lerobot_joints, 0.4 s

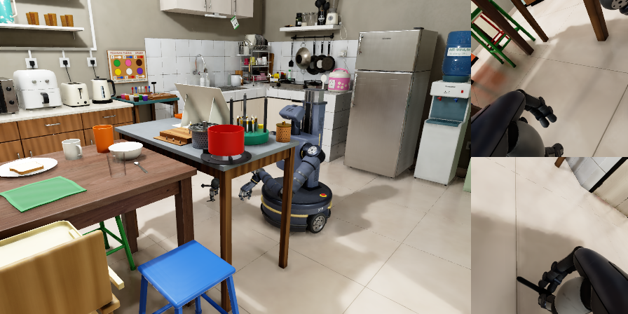R joints 57 50 -102 65 -125 75 -36, 453 -518 74, 0 -1 -100, -34 -94 1, 6, tips 14 34 125, 24 54 126, 6 55 125, -11 43 56, -22 42 51. L joints 47 5 -87 107 12 -94 78, 389 -117 233, 0 0 -100, -97 26 0, 32, tips 15 -24 124, 24 -70 125, 6 -70 125, -10 -40 66, -22 -39 59. Torso joints 108. Base. Camera 1567 1589 1248, -51 -80 -32, -84 54 0
{"right_j1.pos": 56.6, "right_j2.pos": 50.5, "right_j3.pos": -102.0, "right_j4.pos": 64.8, "right_j5.pos": -124.6, "right_j6.pos": 74.7, "right_j7.pos": -36.3, "right_grip.pos": 6, "right_thumb_x.pos": 14.2, "right_thumb_y.pos": 33.6, "right_thumb_z.pos": 125.0, "right_index_x.pos": 24.1, "right_index_y.pos": 53.8, "right_index_z.pos": 126.1, "right_middle_x.pos": 6.1, "right_middle_y.pos": 55.4, "right_middle_z.pos": 125.0, "right_ring_x.pos": -10.5, "right_ring_y.pos": 42.6, "right_ring_z.pos": 55.8, "right_little_x.pos": -22.2, "right_little_y.pos": 42.2, "right_little_z.pos": 50.8, "left_j1.pos": 47.4, "left_j2.pos": 4.5, "left_j3.pos": -86.9, "left_j4.pos": 106.6, "left_j5.pos": 11.7, "left_j6.pos": -93.5, "left_j7.pos": 77.5, "left_grip.pos": 33, "left_thumb_x.pos": 14.6, "left_thumb_y.pos": -23.5, "left_thumb_z.pos": 124.0, "left_index_x.pos": 23.7, "left_index_y.pos": -70.2, "left_index_z.pos": 125.3, "left_middle_x.pos": 6.4, "left_middle_y.pos": -70.2, "left_middle_z.pos": 125.1, "left_ring_x.pos": -9.8, "left_ring_y.pos": -40.3, "left_ring_z.pos": 66.0, "left_little_x.pos": -21.7, "left_little_y.pos": -39.0, "left_little_z.pos": 59.4, "t1.pos": 108.4, "forward.pos": 0.0, "left.pos": 0.0, "turn_left.pos": 0.0}

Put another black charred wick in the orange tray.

{"right_j1.pos": 57.2, "right_j2.pos": 57.9, "right_j3.pos": -102.5, "right_j4.pos": 75.7, "right_j5.pos": -126.3, "right_j6.pos": 76.4, "right_j7.pos": -33.1, "right_grip.pos": 0, "right_thumb_x.pos": 16.5, "right_thumb_y.pos": 48.1, "right_thumb_z.pos": 120.2, "right_index_x.pos": 22.1, "right_index_y.pos": 45.8, "right_index_z.pos": 123.1, "right_middle_x.pos": 5.7, "right_middle_y.pos": 49.7, "right_middle_z.pos": 122.3, "right_ring_x.pos": -10.8, "right_ring_y.pos": 42.8, "right_ring_z.pos": 55.6, "right_little_x.pos": -21.5, "right_little_y.pos": 41.4, "right_little_z.pos": 51.4, "left_j1.pos": 47.4, "left_j2.pos": 4.5, "left_j3.pos": -86.9, "left_j4.pos": 106.6, "left_j5.pos": 11.7, "left_j6.pos": -93.5, "left_j7.pos": 77.5, "left_grip.pos": 33, "left_thumb_x.pos": 14.8, "left_thumb_y.pos": -24.1, "left_thumb_z.pos": 124.0, "left_index_x.pos": 23.7, "left_index_y.pos": -70.6, "left_index_z.pos": 125.2, "left_middle_x.pos": 6.4, "left_middle_y.pos": -70.0, "left_middle_z.pos": 125.0, "left_ring_x.pos": -9.8, "left_ring_y.pos": -40.2, "left_ring_z.pos": 65.8, "left_little_x.pos": -21.5, "left_little_y.pos": -39.0, "left_little_z.pos": 59.5, "t1.pos": 108.4, "forward.pos": 0.0, "left.pos": 0.0, "turn_left.pos": 0.0}
